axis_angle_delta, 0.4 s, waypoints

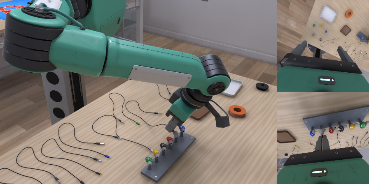R 479 -401 55, -40 15 -91, -34 -94 0, 4. L 501 -12 336, 0 0 -100, 0 -100 0, 110. Camera 572 -994 525, -26 81 -52, 95 31 0

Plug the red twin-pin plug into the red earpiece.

right position: -1.2 0.0 0.6; rotation: -0.68 -0.50 -0.53 0.1; gripper: 0.0
left position: -0.1 0.0 0.0; rotation: -0.67 -0.74 0.04 0.1
